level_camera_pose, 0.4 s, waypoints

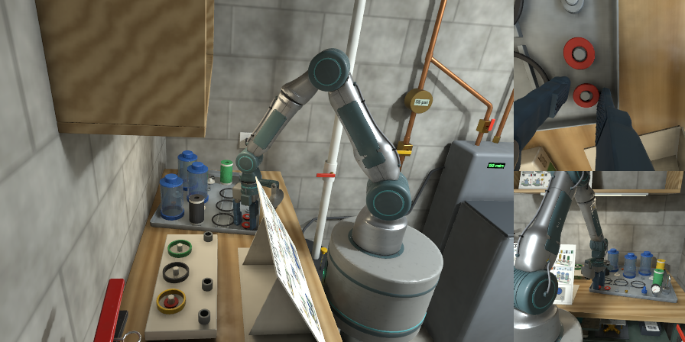R 30 699 1041, 9 100 -4, 91 -9 -40, 42. Base. Camera 720, 3 42 91, 100 -7 0
R507675510509600496591491460042 B500500500

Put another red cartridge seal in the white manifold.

R507674510509600496591491460034
